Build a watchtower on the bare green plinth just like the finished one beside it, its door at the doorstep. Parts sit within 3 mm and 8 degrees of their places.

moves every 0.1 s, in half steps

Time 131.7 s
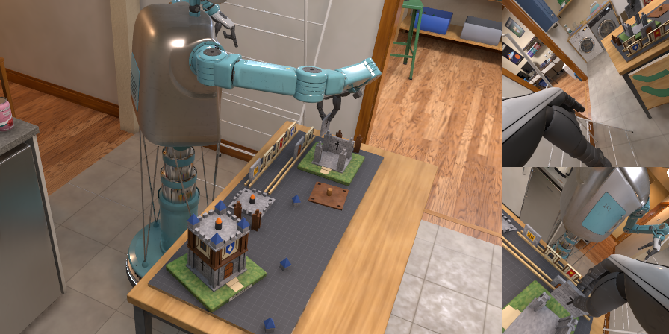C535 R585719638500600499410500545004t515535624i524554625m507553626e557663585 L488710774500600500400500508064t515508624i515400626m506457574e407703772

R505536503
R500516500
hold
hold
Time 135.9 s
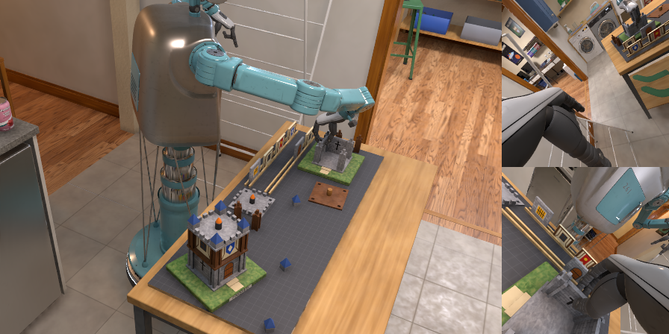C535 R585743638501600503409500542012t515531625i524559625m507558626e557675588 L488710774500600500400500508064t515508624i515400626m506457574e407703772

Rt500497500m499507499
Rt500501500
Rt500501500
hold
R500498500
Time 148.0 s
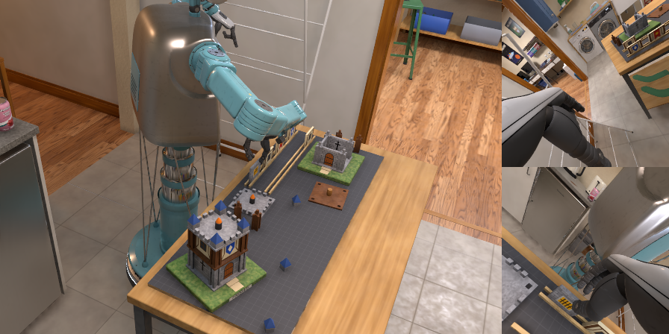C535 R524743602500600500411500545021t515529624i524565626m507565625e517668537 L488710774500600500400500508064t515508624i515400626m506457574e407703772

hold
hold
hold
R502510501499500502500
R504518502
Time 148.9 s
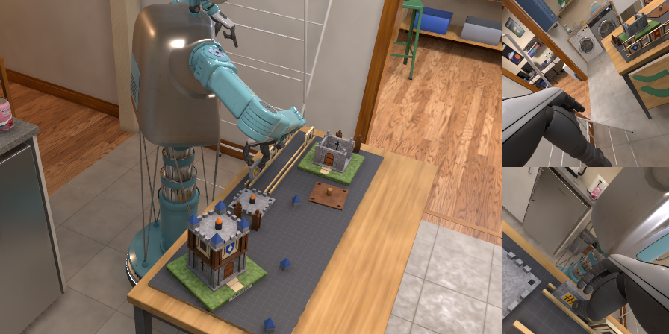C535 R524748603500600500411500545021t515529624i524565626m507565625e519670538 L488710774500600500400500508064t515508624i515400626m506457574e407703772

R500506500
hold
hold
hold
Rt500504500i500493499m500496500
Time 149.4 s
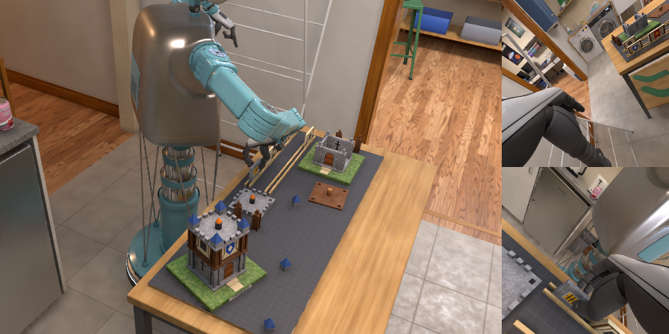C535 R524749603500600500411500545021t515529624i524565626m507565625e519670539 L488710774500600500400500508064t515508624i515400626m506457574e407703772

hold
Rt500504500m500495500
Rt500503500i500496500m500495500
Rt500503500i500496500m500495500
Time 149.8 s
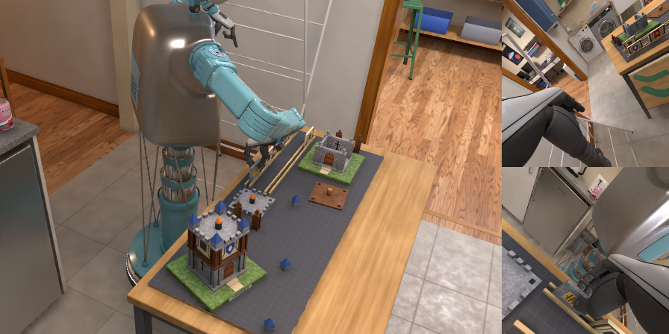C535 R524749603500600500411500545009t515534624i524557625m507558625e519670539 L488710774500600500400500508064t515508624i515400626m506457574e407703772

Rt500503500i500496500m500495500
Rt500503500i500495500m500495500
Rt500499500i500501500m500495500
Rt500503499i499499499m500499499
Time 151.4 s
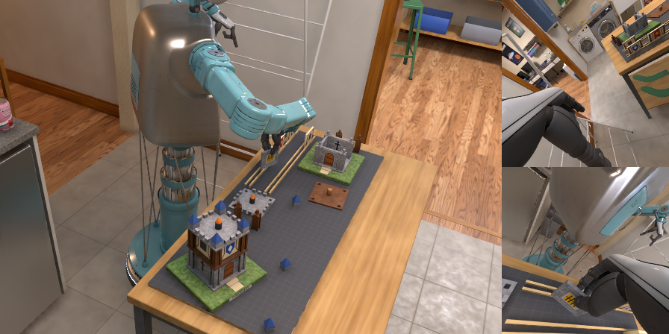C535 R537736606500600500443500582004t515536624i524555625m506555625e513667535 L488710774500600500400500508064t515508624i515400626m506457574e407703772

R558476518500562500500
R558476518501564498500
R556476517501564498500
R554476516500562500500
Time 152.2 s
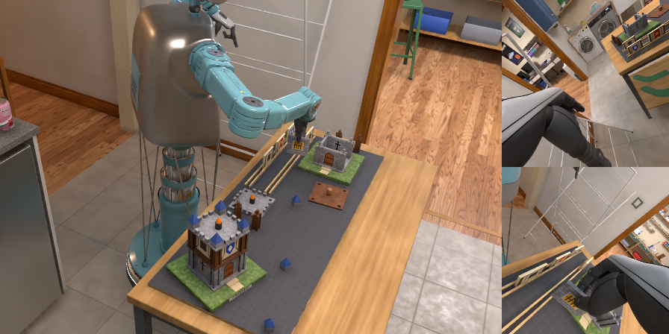C535 R561726614500600500530500595004t515536624i524555625m506555625e512665535 L488710774500600500400500508064t515508624i515400626m506457574e407703772

R555476519500562500500
R556476517500562500500
R556476517500562500500
R555478519501562498500
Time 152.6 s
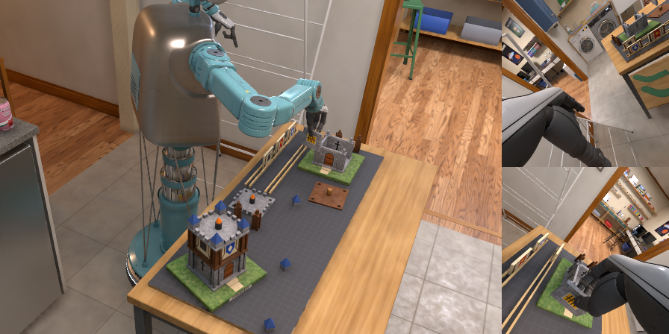C535 R573721617499600499568501573004t515536624i524555625m506555625e518666538 L488710774500600500400500508064t515508624i515400626m506457574e407703772

R555478519501564498500e549498527
R556480517500564500500e555494534
R556484517500562500500e559494540
R556492517500562500500
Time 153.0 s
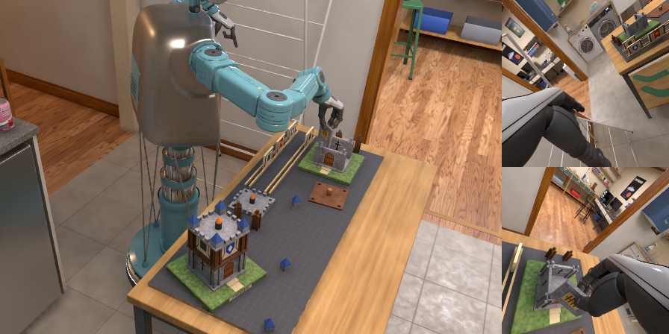C535 R585718621499600500594501535004t515536624i524555625m506555625e529665544 L488710774500600500400500508064t515508624i515400626m506457574e407703772

R558494518501564498500
R557494520501564498500
R555494519500564500500
R556496517500562500500
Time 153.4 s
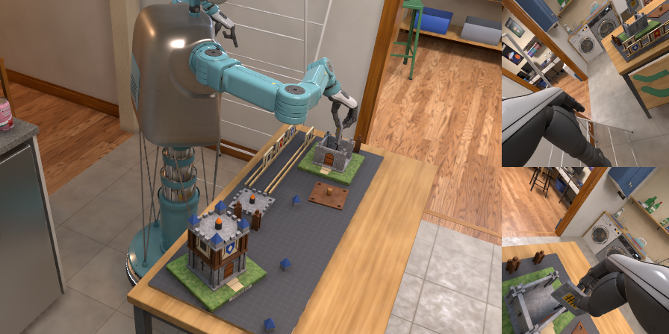C535 R597716624499600500599501489004t515536624i524555625m506555625e542666557 L488710774500600500400500507064t515508624i515400626m506457574e407703772

R554500516498560499500e552496574
R546514515498552499500
R533536511501538498500
R519544507501522498500
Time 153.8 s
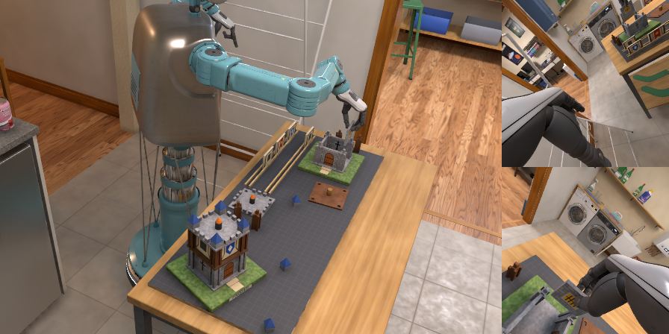C535 R606721627500600500590500457004t515536624i524555625m506555625e551667571 L488710774500600500400500508064t515508624i515400626m506457574e407703772

R508532502
R502516501500502500500
hold
hold
hold
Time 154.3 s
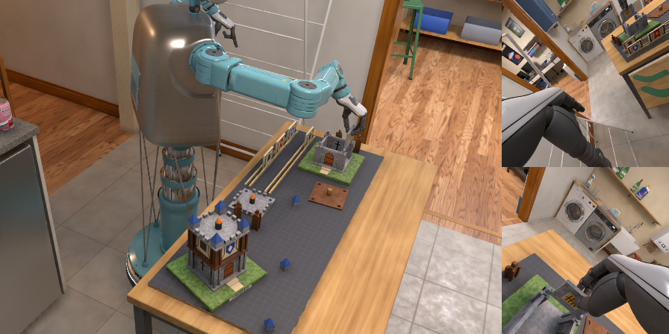C535 R606724627500600500589500455004t515536624i524555625m506555625e552669572 L488710774500600500400500508064t515508624i515400626m506457574e407703772

R500502500499500497500
hold
R499506502
R499510502
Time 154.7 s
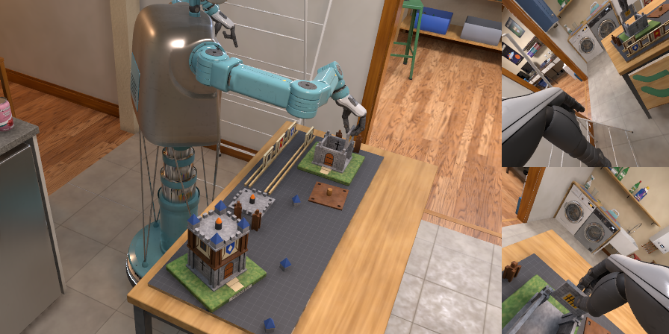C535 R606725627501600500589499455004t515536624i524555625m506555625e552669573 L488710774500600500400500508064t515508624i515400626m506457574e407703772

R500512500
R500510500501502498500
hold
R500502500500500500500t500508498i499494499
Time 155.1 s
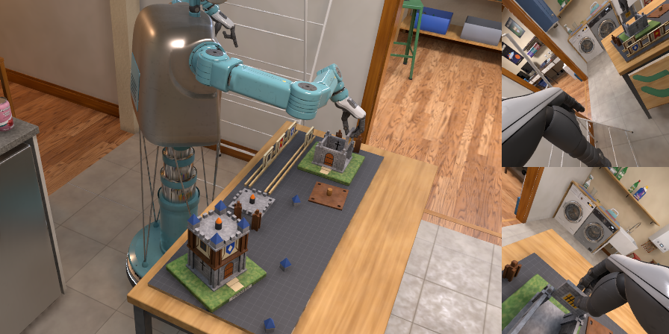C535 R606727627502600500589498454004t515536624i524555625m506555625e552670573 L488710774500600500400500508064t515508624i515400626m506457574e407703772

hold
hold
hold
R501508498503502499500
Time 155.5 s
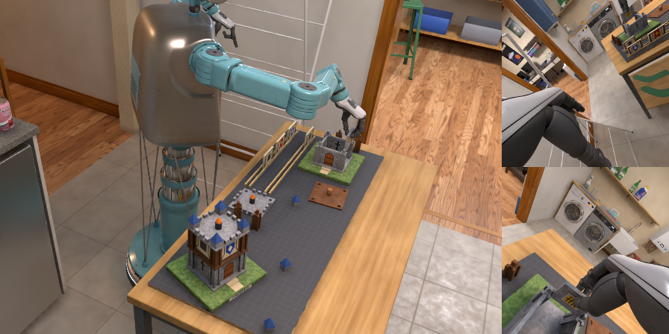C535 R606727627502600500589499454004t515535624i524554626m506555625e552670573 L488710774500600500400500508064t515508624i515400626m506457574e407703772

R501518498505504498500
R501538498505504498500
R501554498
R500562500e501518507
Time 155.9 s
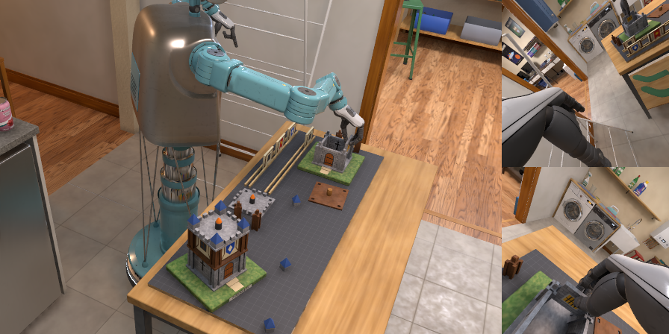C535 R607736627502600503588499452004t515535624i524554626m506555625e552674572 L488710774500600500400500508064t515508624i515400626m506457574e407703772

R500558500
R500540500
R497524501
hold
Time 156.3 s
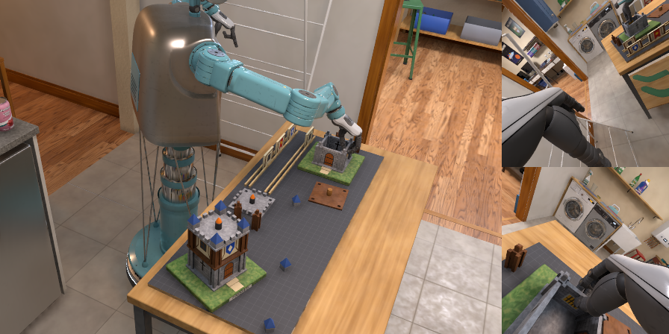C535 R607743627503600503588499452004t514535624i524553625m506555625e552677574 L488710774500600500400500508064t515508624i515400626m506457574e407703772

R500502500
hold
hold
Rt501507498i499497498m500497499
Rt500503499i500499499m500499499
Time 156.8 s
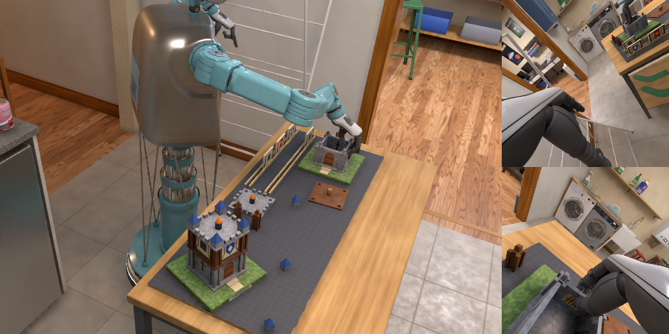C535 R607743627503600503588499452004t514535624i524554625m506555625e552677574 L488710774500600500400500508064t515508624i515400626m506457574e407703772

Rt500499500i500501500m500501500
Ri500501500m500501500
Rt500498500i500502500m500502500
Rt500498500i500503500m500503500
Rt500494500i500507500m500507500
R500500500t501491500i500512500m500511500
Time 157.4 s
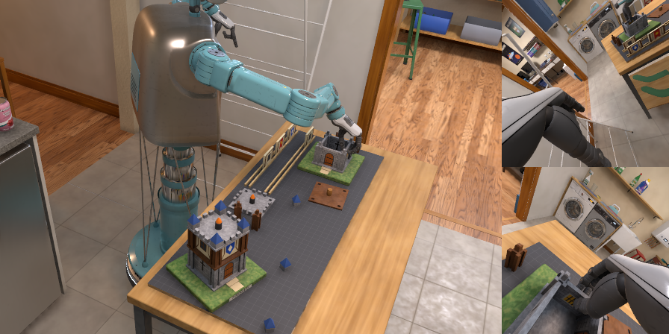C535 R607744627503600503588499452012t514532624i524558625m506559625e552677574 L488710774500600500400500508064t515508624i515400626m506457574e407703772

Rt501494500
hold
hold
hold
hold
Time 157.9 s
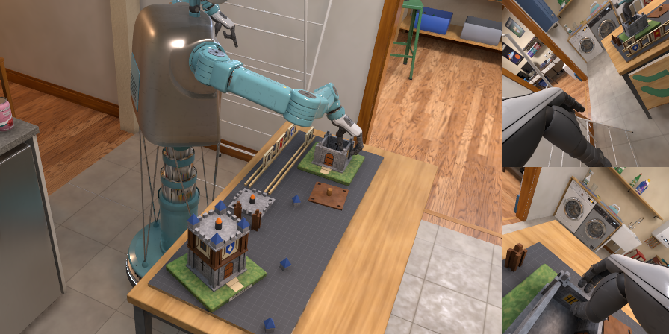C535 R607744627503600503588499452028t515525624i524568625m506568625e552677574 L488710774500600500400500508064t515508624i515400626m506457574e407703772

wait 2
R499494497497500503500
R495482491495500506500
R491460476496498505500
R483444457499496502500
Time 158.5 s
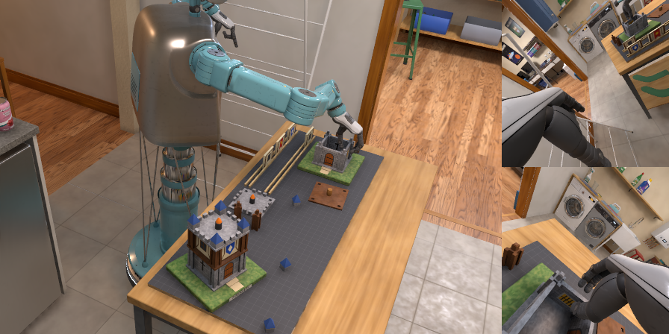C535 R606739625500600500588500453028t515525624i524568625m506568625e551675572 L488710774500600500400500508064t515508624i515400626m506457574e407703772

R471454434500494500500
R463482417500492500500
R462520410500490500500
R460548409500490500500
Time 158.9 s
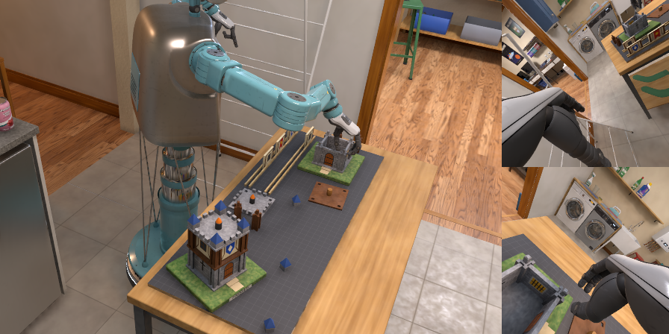C535 R599735609500600500591500458028t515525624i524568625m506568625e541672556 L488710774500600500400500508064t515508624i515400626m506457574e407703772

R460562409499492502500
R461564412499492502500
R464558420500492500500
R470548431500494500500
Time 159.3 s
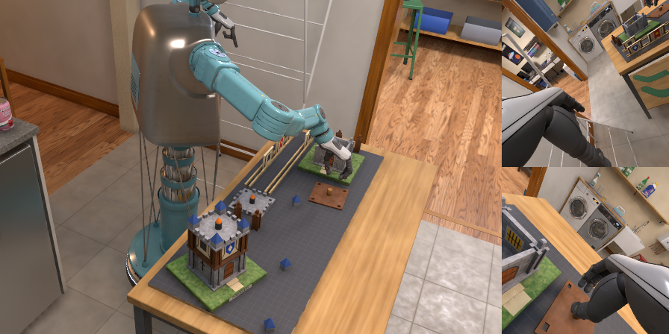C535 R590748590500600500593500464028t515525624i524568625m506568625e527673544 L488710774500600500400500508064t515508624i515400626m506457574e407703772

R481532456
R492516479500498500500
hold
hold
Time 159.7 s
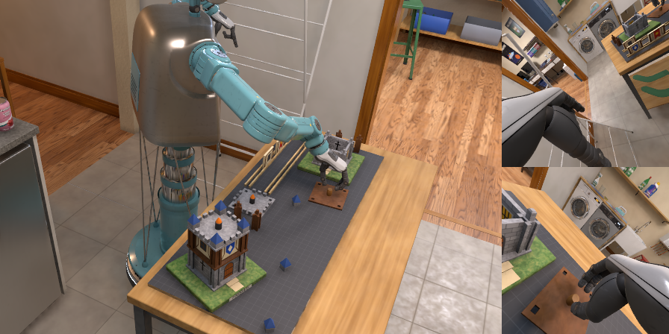C535 R588752584500600500594500466028t515525624i524568625m506568625e523672541 L488710774500600500400500507064t515508624i515400626m506457574e407703772

R500500500
hold
R500502500
R500508500
R500518500
R500526500
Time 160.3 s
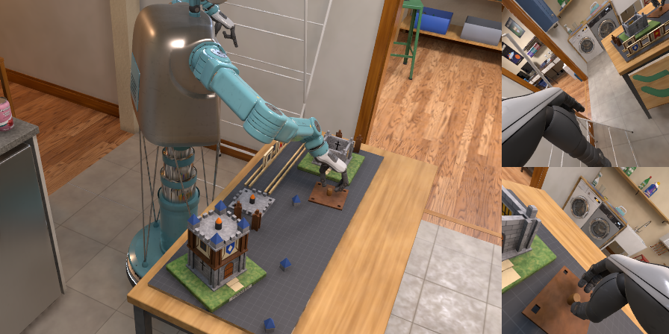C535 R588754584500600500594500465028t515525624i524568625m506568625e524673541 L488710774500600500400500508064t515508624i515400626m506457574e407703772

R500530500
R500524500
R500514500
hold
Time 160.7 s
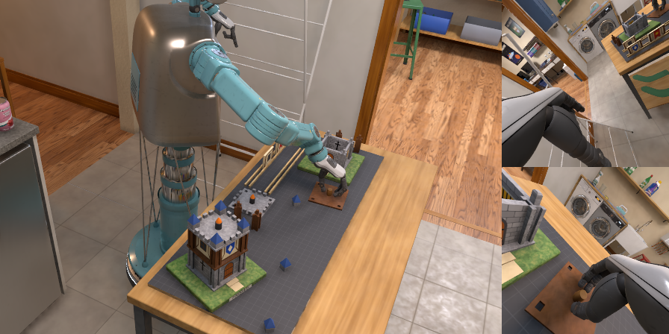C535 R588759584500600500594500465028t515525624i524568625m506568625e525674542 L488710774500600500400500508064t515508624i515400626m506457574e407703772

R500502500
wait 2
Rt500503500i500498500m500498500
Rt500505500i500496500m500496500
Rt500505500i500496500m500496500
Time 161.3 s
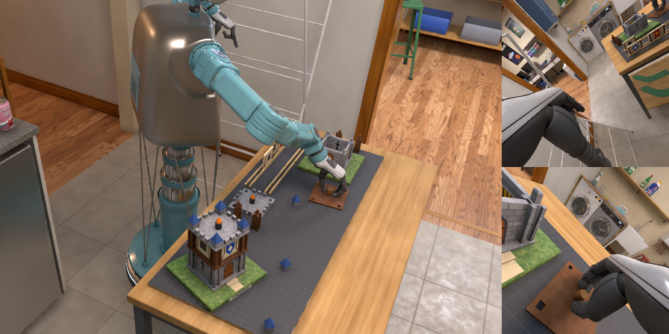C535 R588759584500600500594500465024t515528624i524566625m506566625e525674542 L488710774500600500400500508064t515508624i515400626m506457574e407703772

Rt500504500i500496500m500496500
Rt500504500i500496500m500496500
Rt500504500i500496500m500496500
Rt500499500i500495500m500495500
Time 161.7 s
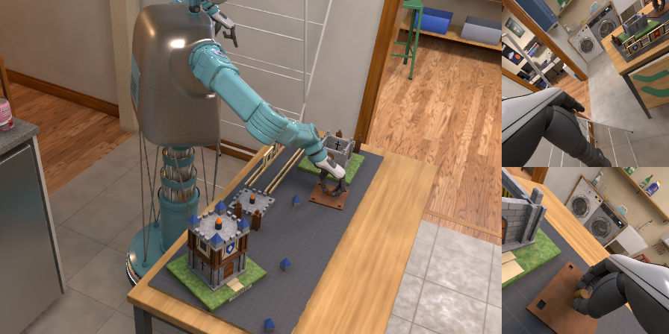C535 R588759584500600500594500465014t515532625i524561625m506561625e525674542 L488710774500600500400500508064t515508624i515400626m506457574e407703772

Ri500495500m500495500
Rt500504499i500499500m500499500
Rt501514496i499498498m500498498
Rt502521493i498495497m499495496
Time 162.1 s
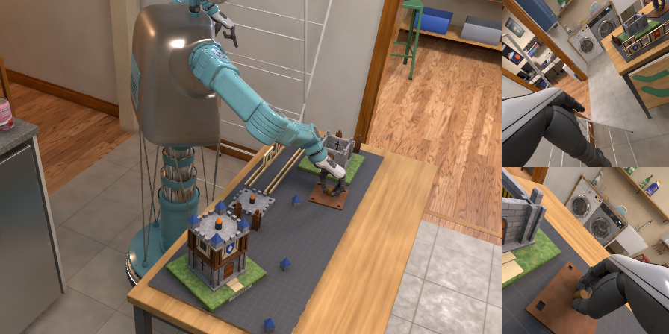C535 R588759584500600500594500465012t515533624i524559625m507560625e525674542 L488710774500600500400500508064t515508624i515400626m506457574e407703772

Rt502520493i498492497m499492496
R500498500t502517494
R500492504
R502480510500502500500i499491497
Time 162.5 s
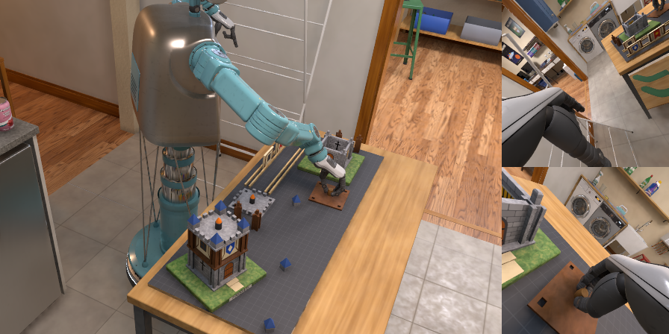C535 R588759585500600500594500465010t515535624i524560625m506560625e525674542 L488710774500600500400500508064t515508624i515400626m506457574e407703772

R504452528e509486504
R508424545500504500500
R512402560500504500500
R512396569500504500500
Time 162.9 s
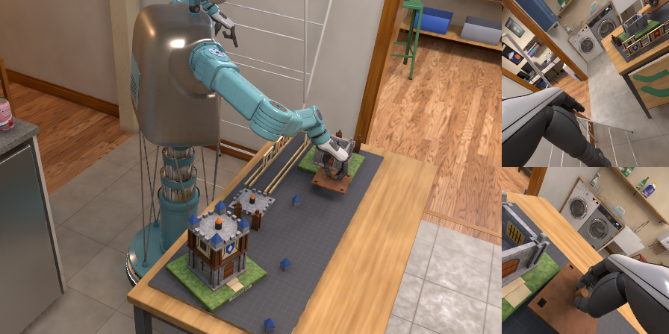C535 R589744593500600500593500463009t515535624i524560625m506559625e528671544 L488710774500600500400500508064t515508624i515400626m506457574e407703772

R513406577500504500500
R515424586499506502500
R518454603499508502500e577494577
R521484617500508500500e581502597
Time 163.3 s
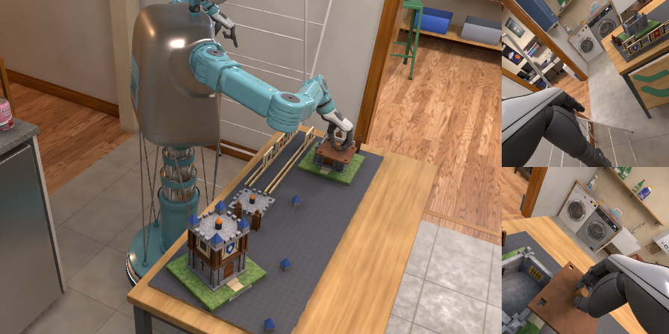C535 R593728611499600500591501459009t515535624i524560625m506559625e540670555 L488710773500600500400500507064t515508624i515400626m506457574e407703772

R521504613498508499500e571506599
R515514597500506500500
R511510562
R505506531501502498500
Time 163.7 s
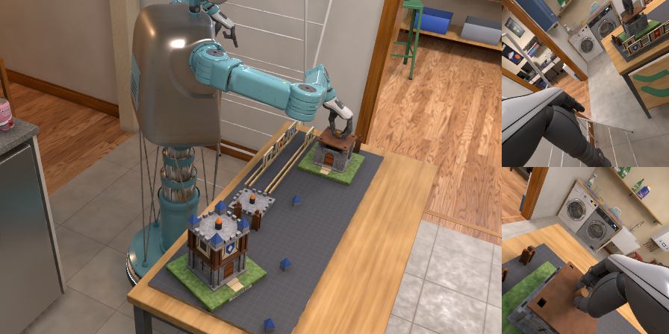C535 R596730631499600500589500455009t515535624i524560625m506559625e552672573 L488710774500600500400500507064t515508624i515400626m506457574e407703772

hold
hold
hold
hold
hold
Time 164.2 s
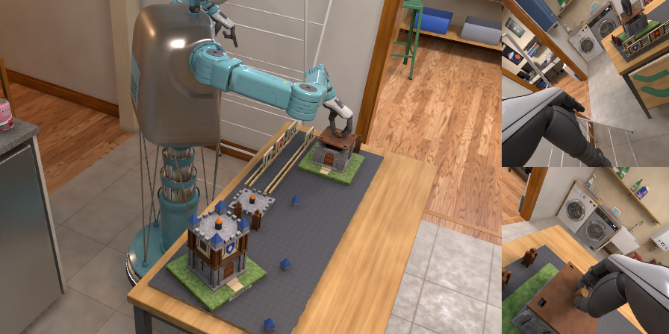C535 R596730633500600500589500455009t515535624i524560625m506559625e553672574 L488710774500600500400500508064t515508624i515400626m506457574e407703772

R496502500500496496500
R492504503501492494500
R495506502500494496500
R497508501t501516495i498490497
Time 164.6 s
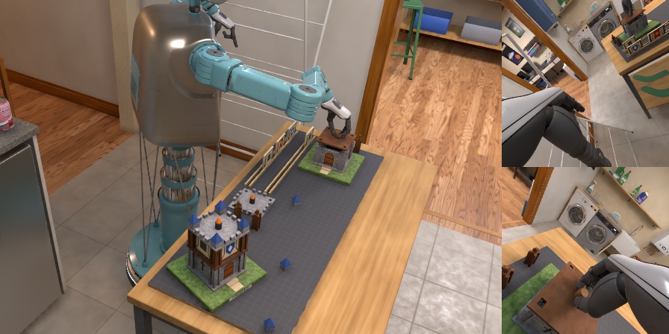C535 R596731633503600500591497458009t515535624i524560625m506559625e552673573 L488710773500600500400500508064t515508624i515400626m506457574e407703772

R499510502
R500510500
R500510500
R500510500
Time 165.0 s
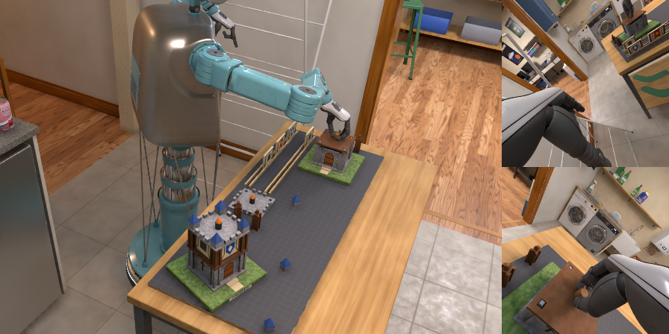C535 R595734633503600500591497458009t515535624i524559625m506559625e552674574 L488710774500600500400500508064t515508624i515400626m506457574e407703772

R500512500
R500512500
R500510500
R500508500
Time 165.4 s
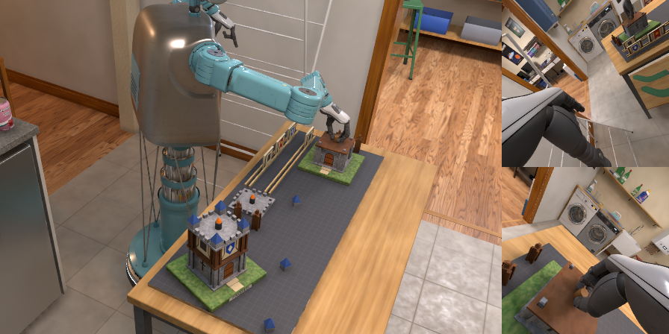C535 R596736633503600500591497458009t515535624i524559625m506559625e552675574 L488710774500600500400500508064t515508624i515400626m506457574e407703772

R500506500
hold
hold
R500500500
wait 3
Rt500510497i498494498m500495498
Rt500502500i500499500m500499500
Rt500499500i500501500m500501500
Rt500499500i500501500m500502500
Rt500498500i500502500m500502500
Rt500498500i500502500m500503500
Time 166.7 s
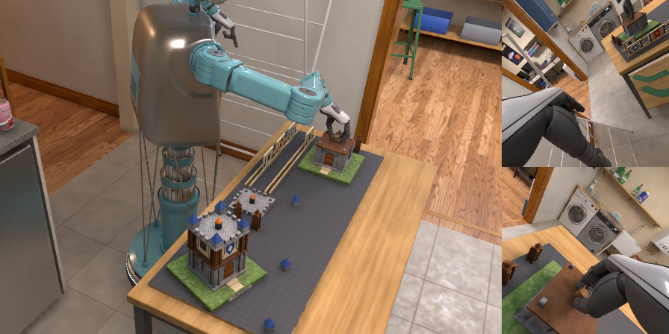C535 R596736633503600500591497458014t515533624i524562626m506562625e552675574 L488710774500600500400500508064t515508624i515400626m506457574e407703772

Rt500492500i500508500m500508500
Rt500491500i500509500m500508500
Rt500493500i499506500
hold
